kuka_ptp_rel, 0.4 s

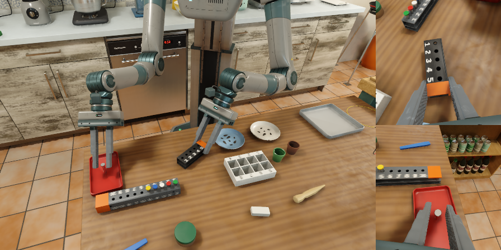R joints 30 -7 5 80 8 -71 156, 806 -151 51, 63 23 -74, 34 -94 0, 29. L joints 16 21 -31 111 -159 78 12, 610 119 18, 52 -25 -82, -44 -90 0, 40. Torso joints 818. Camera 1183 239 608, -74 -22 -64, -29 96 1

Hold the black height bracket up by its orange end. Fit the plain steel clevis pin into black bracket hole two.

R: PTP_REL {A1 0.15, A2 -0.11, A3 -0.05, A4 0.83, A5 -0.18, A6 -0.95, A7 0.23}
R: GRIP(0.5)
L: PTP_REL {A1 0.27, A2 0.02, A3 0.22, A4 0.12, A5 0.72, A6 0.51, A7 0.06}
L: GRIP(29.3)
